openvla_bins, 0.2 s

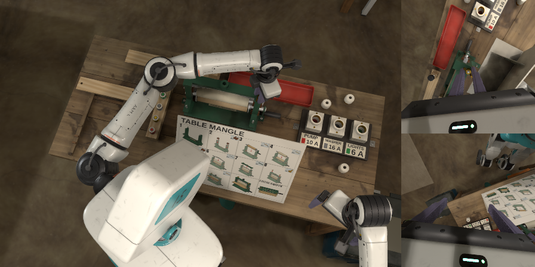R 355 238 1033, 3 31 95, -71 -66 24, 128. L 197 -125 1290, 3 30 95, 32 90 -29, 21. Base. Camera 2214, -3 -31 -95

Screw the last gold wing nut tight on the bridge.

128 128 128 128 128 128 255 128 128 128 129 152 204 36 128 128 128
